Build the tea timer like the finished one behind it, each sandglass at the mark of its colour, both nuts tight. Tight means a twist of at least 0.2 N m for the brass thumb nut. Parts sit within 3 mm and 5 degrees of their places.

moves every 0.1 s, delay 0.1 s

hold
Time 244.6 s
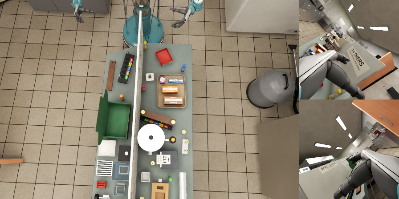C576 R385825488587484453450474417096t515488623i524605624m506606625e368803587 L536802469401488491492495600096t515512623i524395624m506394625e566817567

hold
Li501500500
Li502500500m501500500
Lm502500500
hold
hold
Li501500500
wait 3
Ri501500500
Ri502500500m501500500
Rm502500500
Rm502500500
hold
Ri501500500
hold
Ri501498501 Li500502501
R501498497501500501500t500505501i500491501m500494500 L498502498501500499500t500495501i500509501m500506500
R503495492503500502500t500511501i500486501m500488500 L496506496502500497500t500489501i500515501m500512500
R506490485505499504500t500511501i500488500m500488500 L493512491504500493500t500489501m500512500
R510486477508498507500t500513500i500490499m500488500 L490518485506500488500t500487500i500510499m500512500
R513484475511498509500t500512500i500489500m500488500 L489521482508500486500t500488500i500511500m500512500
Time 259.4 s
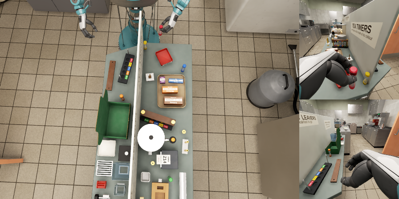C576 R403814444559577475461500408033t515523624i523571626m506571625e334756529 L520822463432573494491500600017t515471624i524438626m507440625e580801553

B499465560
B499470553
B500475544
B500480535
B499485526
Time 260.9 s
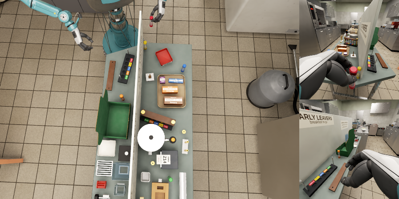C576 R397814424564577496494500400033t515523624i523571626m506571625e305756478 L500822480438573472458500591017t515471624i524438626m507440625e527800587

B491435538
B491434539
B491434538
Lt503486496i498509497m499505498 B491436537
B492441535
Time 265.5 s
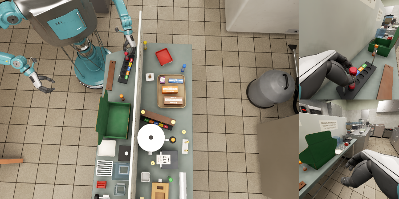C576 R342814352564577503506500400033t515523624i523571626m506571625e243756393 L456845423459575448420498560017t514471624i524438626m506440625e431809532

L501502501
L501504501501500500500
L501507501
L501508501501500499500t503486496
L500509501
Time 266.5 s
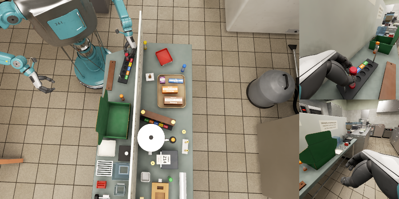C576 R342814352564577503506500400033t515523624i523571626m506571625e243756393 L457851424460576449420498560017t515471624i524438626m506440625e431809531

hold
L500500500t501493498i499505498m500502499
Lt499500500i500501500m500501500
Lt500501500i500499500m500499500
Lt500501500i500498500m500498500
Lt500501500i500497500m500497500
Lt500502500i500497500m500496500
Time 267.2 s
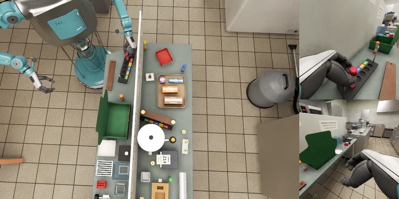C576 R342814352564577503506500400033t515523624i523571626m506571625e243756393 L457851424460576449420498560021t515474625i524437626m506440625e431809531

Lt500508500i500491500m500489500
L500499500t500507500m500490500
Lt500504500
hold
L500498500t500502500i500497500m500496500
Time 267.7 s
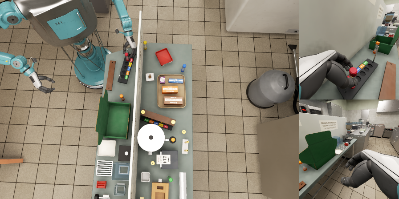C576 R342814352564577503506500400033t515523624i523571626m506571625e243756393 L457850424460576449420498560037t515480625i524427626m506428625e431809531

L500494500
L500486500
L500476500500499500500
L500469497499497500500
L499465491499495500500
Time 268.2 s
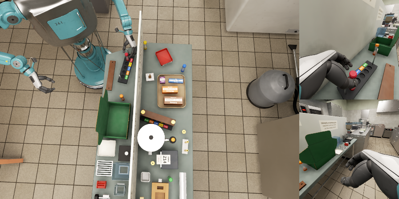C576 R342814352564577503506500400033t515523624i523571626m506571625e243756393 L457845424460576449420498560042t515482625i524425626m506424625e431809532

L498469481499495500500
L497477470499494500500
L496487460499494500500
L495494452499494500500
L495499448500494500500
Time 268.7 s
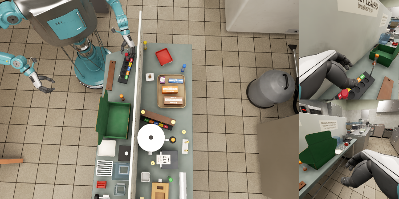C576 R342814352564577503506500400033t515523624i523571626m506571625e243756393 L456831412465575444415499552042t515482625i524425626m506424625e428816518

L494500447500494500500e497511446
L494500447499493500500e504505451
L494500447499493500500e511500455
L494500447499494500500e517495456
L495500447499494500500e520491456
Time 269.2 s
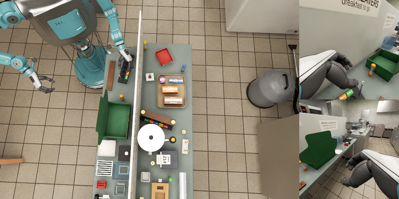C576 R342814352564577503506500400033t515523624i523571626m506571625e243756393 L453831384471575440409499542042t515482625i524424626m506424625e429821491

L495501448499494500500e519488456
L495501449499494500500e517484455
L495506454499494500500e514483460
L496513462499494500500e509485467
L497520474499494500500e504489477
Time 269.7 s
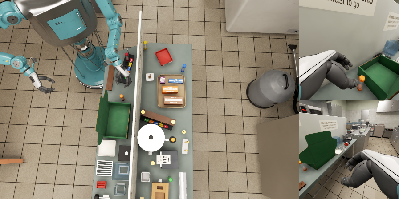C576 R342814352564577503506500400033t515523624i523571626m506571625e243756393 L450832358478574436405499532042t515482625i524424626m506424625e438814468

L498524485499495500500e502493486
L499523493499497500500e501497494
L500516498e499499498
L500509500e499500500
hold
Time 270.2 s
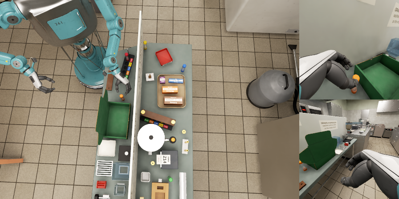C576 R342814352564577503506500400033t515523624i523571626m506571625e243756393 L450842349483573434403500525042t515482625i524424626m506424625e439811461

hold
hold
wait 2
L499503499
L498508497
L497513495
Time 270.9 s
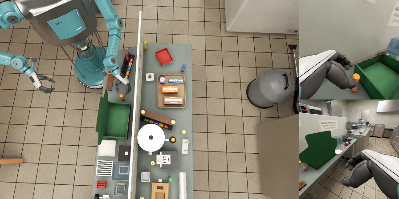C576 R342814352564577503506500400033t515523624i523571626m506571625e243756393 L449844349483573434403500525042t515482625i524424626m506424625e438811461

L497516494
L497517493
L498516492
L498513494
L499508496
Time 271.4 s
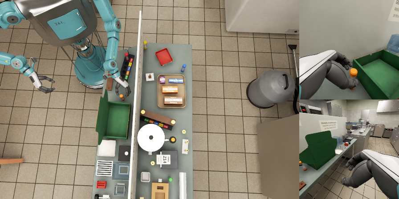C576 R342814352564577503506500400033t515523624i523571626m506571625e243756393 L448852346483573434403500525042t515482625i524424626m506424625e435810457

L499504498
hold
L500500500
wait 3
L500501500t500496500i500504500m500503500
Lt500494500i500507500m500505500
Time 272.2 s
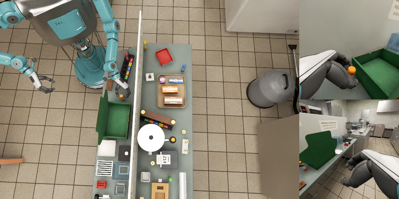C576 R342814352564577503506500400033t515523624i523571626m506571625e243756393 L448854345483573434403500525042t515482625i524424626m506424625e433810456

L500501500t500494500
Lt500495500i500507500m500505500
Lt500495500i500507500m500505500
Lt500495500i500507500m500505500
Lt500495500i500507500m500505500
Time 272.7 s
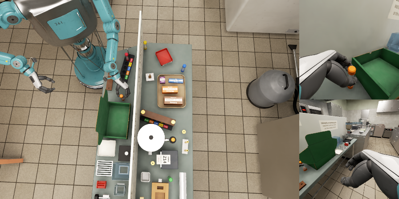C576 R342814352564577503506500400033t515523624i523571626m506571625e243756393 L448854345483573434403500525027t515475625i524434626m506431625e433810455

Lt500495500i500507500m500505500
Lt500500499i500502499m501505500
Lm501505500
Lt500494498i499505498m500501499
Lt501488498i499507499m500502499
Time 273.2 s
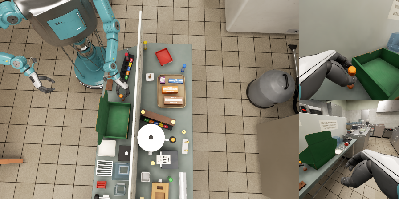C576 R342814352564577503506500400033t515523624i523571626m506571625e243756393 L448854345483573434403500525020t515473624i524439626m507437626e433810455

Lt502483496i499509498m499504497
L500499500t502484496m499506497
L500496500i498509497
L500489500i498509497
L500481500m500505498
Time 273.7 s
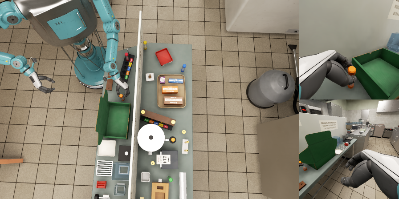C576 R342814352564577503506500400033t515523624i523571626m506571625e243756393 L448854345483573434403500525017t515471624i525440626m506437625e433810456

L501471500500502500500e512497503
L501460500500503500500e516495502
L501452500500505500500e518493501
L500446500500506500500e518491499
L501448505500507500500e520491501
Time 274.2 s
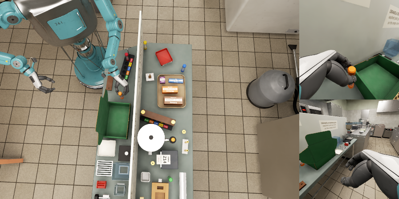C576 R342814352564577503506500400033t515523624i523571626m506571625e243756393 L448837345480573435404500529017t515471624i525440626m506437625e439808457

L501455512500507500500e520493506
L501467524500507500500e521497517
L502478536500507500500
L502490547500507500500
L502497553500507500500
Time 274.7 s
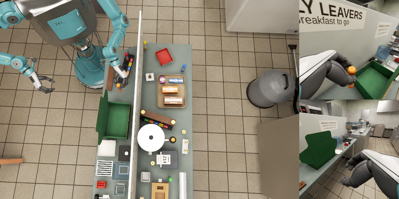C576 R342814352564577503506500400033t515523624i523571626m506571625e243756393 L448816355473573437408500540017t515471624i525440626m506437625e450806463

L502500556500507501500
L502501557500507501500e522494559
L502503555500507500500e521488560
L502508551500507500500e517484558
L502517542501507500500
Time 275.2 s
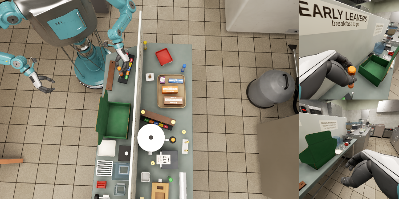C576 R342814352564577503506500400033t515523624i523571626m506571625e243756393 L449815383465573441414501551017t515471624i525440626m506437625e460805492

L501528530501507500500
L501539518500506500500
L501549508500506501500
L501550502500506501500
L500544500500505500500
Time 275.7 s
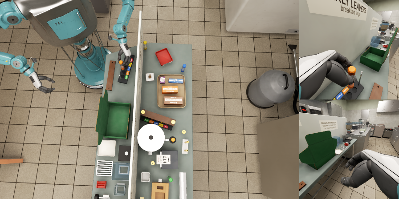C576 R342814352564577503506500400033t515523624i523571626m506571625e243756393 L449831397459573446421500561017t515471624i525440626m506437625e461801511

L500532500500503500500
L500520500
L500510500
L500504500
hold
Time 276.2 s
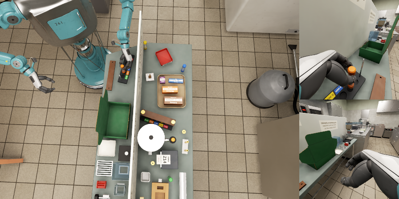C576 R342814352564577503506500400033t515523624i523571626m506571625e243756393 L449846397455573448424500565017t515471624i525440626m506437625e458804511

hold
hold
L500502499502500500500
L500504499504500500500
L500506498504500500500e505497493
L500507498503500500500t503485496i498509497e504498494
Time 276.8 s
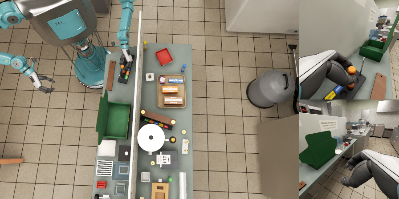C576 R342814352564577503506500400033t515523624i523571626m506571625e243756393 L449848397456574450424498565017t515471624i525440626m506437625e459804510

L500508500e500501497
L500508500
L500506500
L500504500
hold
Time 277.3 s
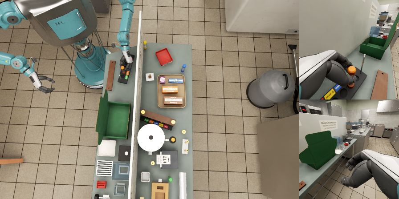C576 R342814352564577503506500400033t515523624i523571626m506571625e243756393 L449851397455575452424496565017t515471624i525440626m506438625e459804508

hold
L500500500t502489497i498507498m500504499
Lt501496499i499502499m500501499
Lt500501500i500499500m500499500
L500500500t500501500i500499500m500499500
Lt500502500i500498500m500498500
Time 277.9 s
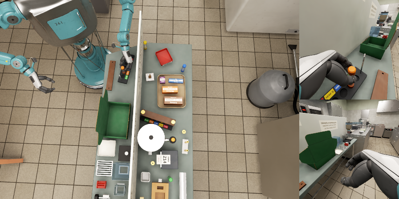C576 R342814352564577503506500400033t515523624i523571626m506571625e243756393 L449852397456576452424496565019t515472624i524439626m506437625e459804508

Lt500502500i500498500m500497500
Lt500505500i500493500m500494500
Lt500507500i500488500m500492501
Lt500505500i500490500
Lt500502500i500494499
L500498500m500499500
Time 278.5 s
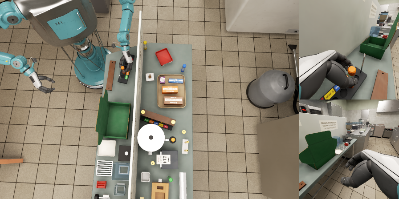C576 R342814352564577503506500400033t515523624i523571626m506571625e243756393 L449852397456576452424496565036t515479625i524428626m506428625e459804508

L500494500i499500500
L500487500500501500500
L500477500500503499500
L499467501500505499500
L495460504500508499500
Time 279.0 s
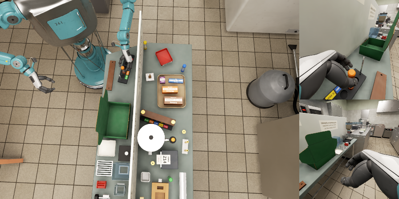C576 R342814352564577503506500400033t515523624i523571626m506571625e243756393 L449846397455576453425497566037t515479625i523427626m506428626e461802508

L489457509499511499500
L481461517499513499500
L475467522499514499500
L473474524500513499500
L475481521500510500500
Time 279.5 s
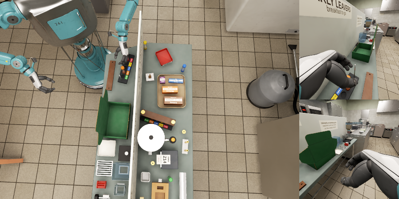C576 R342814352564577503506500400033t515523624i523571626m506571625e243756393 L442826404449576461439499579037t515479625i523427626m506427625e471789513

L482488515500507500500
L489493509500504500500
hold
L499499501
hold
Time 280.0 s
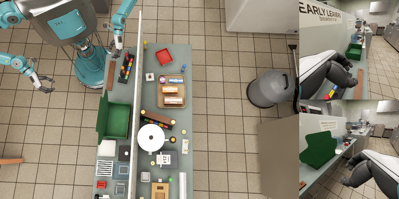C576 R342814352564577503506500400033t515523624i523571626m506571625e243756393 L434820411445577467448500585037t515479625i523427626m506427625e474782516

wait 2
B498502498
B494505494
B490510489
B485514484
B481519480
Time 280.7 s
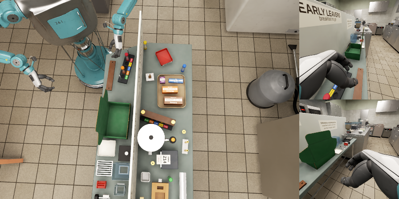C576 R341814355564577502504500400033t515523624i523571626m506571625e242756398 L433820412445577468449500586037t515479625i523427626m506427625e476782517

B476523475
B472527470
B469530466
B466534463
B463537459
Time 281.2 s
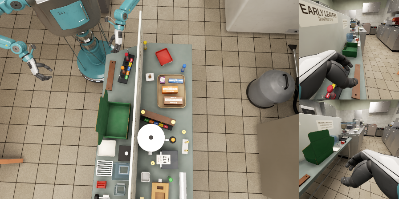C576 R335814375564577496494500400033t515523624i523571626m506571625e241756428 L432820423442577474458500591037t515479625i523427626m506427626e485782523

B460541455
B457543452
B455546450
B453548448
B452550446
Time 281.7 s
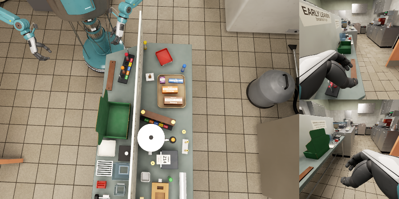C576 R329814410563577485477500403033t515523624i523571626m506571625e246756478 L433820440438577484475500597037t515479625i523427626m506427626e502782529

B451551445
B450551444
B449552443
B449552443
B450552444
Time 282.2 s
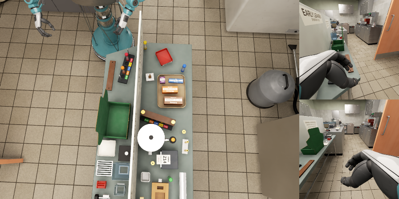C576 R330814453558577472457500410033t515523624i523571626m506571625e263756537 L438820460436577497496500600037t515479625i523427626m506427625e525782533

B451551445
B451550446
B453548448
B455546450
B457544452
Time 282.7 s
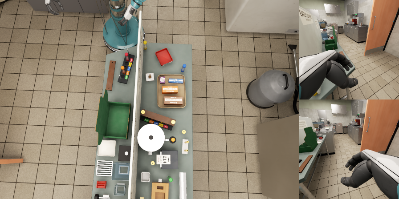C576 R340814494551577460439500421033t515523624i523571626m506571625e292756590 L448820479437577511516500599037t515479625i523427626m506427625e547782532

B459541454
B462538458
B465534462
B469531466
B473527470
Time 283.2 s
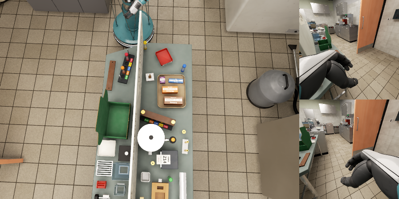C576 R355814525543577453427499432033t515523624i523571626m506571625e323756628 L458820492440577521533500595037t515479625i523427626m506427625e565782528

B476523474
B480519478
B484515483
B489510488
B494506493
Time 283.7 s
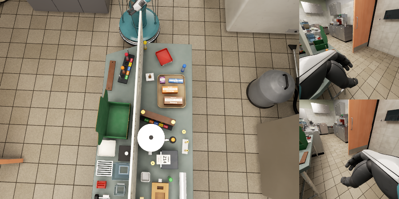C576 R365814542539577449421499439033t515523624i523571626m506571625e343756647 L465820499442577527541500591037t515479625i523427626m506427625e574782524

hold
B499504499
B498508497
B497514494
B495520492
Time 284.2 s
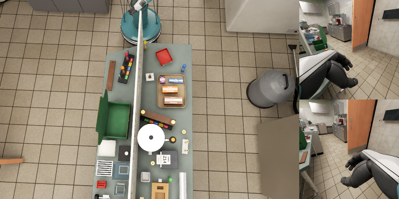C576 R367814543538577448420500441033t515523624i523571626m506571625e347756649 L466820499442577528543500590037t515479625i523427626m506427625e577782523

B494526490
B493531488
B493535485
B492539483
B491544482
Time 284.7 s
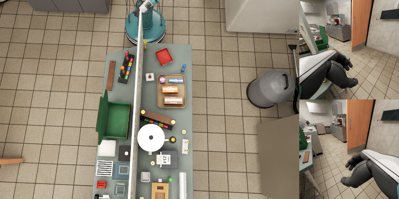C576 R379814543536577447417500444033t515523624i523571626m506571625e363756650 L476820495443577530547500589037t515479625i523427626m506427626e588782514

B490549481
B489552479
B488556477
B488559476
B488562475
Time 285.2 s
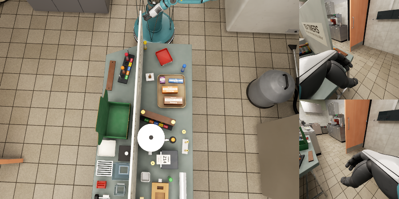C576 R401814542532577444413500450033t515523624i523571626m506571625e394756650 L495820487446577534553500585037t515479625i523427626m506427625e607782497

B487565473
B487568472
B486569472
B486570472
B486571471
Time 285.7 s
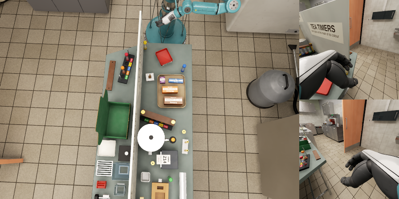C576 R431814538526577441409500460033t515523624i523571626m506571625e434756646 L518820473450577540562500579037t515479625i523427626m506427625e630782472

B486572470
B486573470
B486573471
B486572471
B486570471
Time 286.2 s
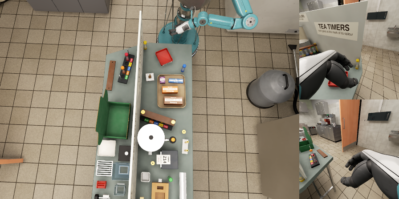C576 R462814530519577439405500470033t515523624i523571626m506571625e478756637 L541820456454577545570500571037t515479625i523427626m506427625e653782442

B486569472
B486567473
B487565473
B488563474
B488560476
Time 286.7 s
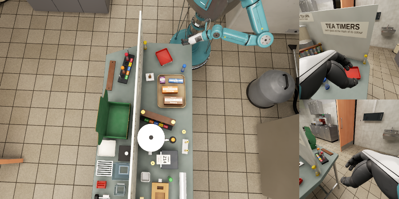C576 R491814519512577437402500480033t515523624i523571626m506571625e518756624 L562820437459577550577500564037t515479625i523427626m506427626e672782412

B489556477
B489552478
B490548480
B491544482
B492540484
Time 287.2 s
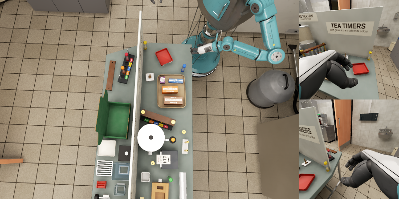C576 R513814509507577436401500489033t515523624i523571626m506571625e549756610 L577820421464577553582500557037t515479625i523427626m506427626e684782386

B492535486
B493530488
B495525489
B496520491
B497515494
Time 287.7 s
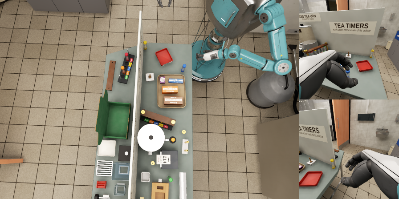C576 R526814501503577436400499494033t515523624i523571626m506571625e567756601 L585820410467577555585500552037t515479625i523427626m506427626e690782369

B498510497
hold
B500503499
B502506498
B504512497
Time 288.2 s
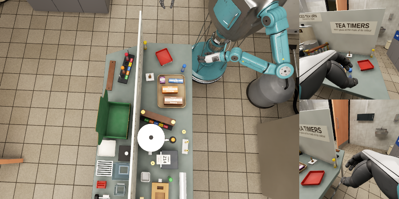C576 R529814499503577436400500496033t515523624i523571626m506571625e572756598 L587820407467577555586500551037t515479625i523427626m506427626e692782365

B506518496
B508523495
B510527493
B511532492
B513537491
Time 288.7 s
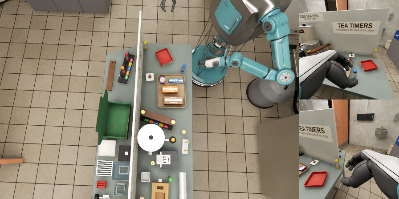C576 R531814490501577436400500497033t515523624i523571626m506571625e575756588 L587820397468577556587500550037t515479625i523427626m506427626e691782354

B515541490
B516545489
B517549488
B519553487
B520556486
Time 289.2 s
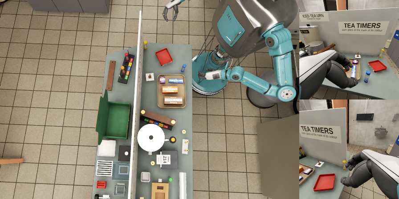C576 R534814471499577436400500501033t515523624i523571626m506571625e582756567 L587820376471577557589500546037t515479625i523427626m506427626e689782328

B521559485
B522561485
B523564484
B524566484
B524567484
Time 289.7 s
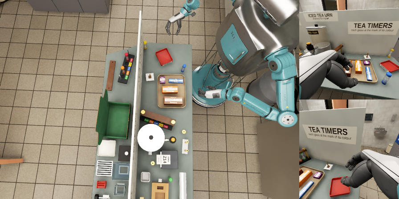C576 R538814443495577436400500507033t515523624i523571626m506571625e591756536 L585820345474577558591500541037t515479625i523427626m506427626e684782291

B525568483
B525569483
B525569483
B525569483
B525569483
